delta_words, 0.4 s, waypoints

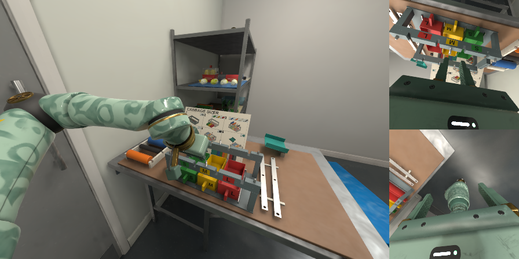R 446 168 76, 0 100 0, 57 0 -82, 110. L 6 253 344, 28 80 54, -89 0 46, 26. Base. Head 25 25. Camera 482, 0 42 91, 100 0 0

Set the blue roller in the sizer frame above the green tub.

R right 0 L right 0 B539510501
